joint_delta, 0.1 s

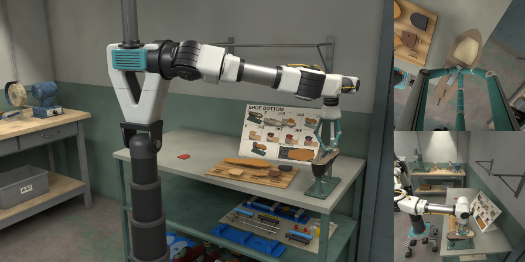R joints 56 69 -59 62 -100 79 -92, 535 -591 973, 6 -1 -100, -15 -99 0, 5, tips 0 -12 199, 5 6 198, -3 6 199. Torso joints 507. Base. Camera -1046 -797 1501, 85 45 -27, 46 -88 -3

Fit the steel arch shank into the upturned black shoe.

R500500500500500500500495t500505497i498496498m502495497
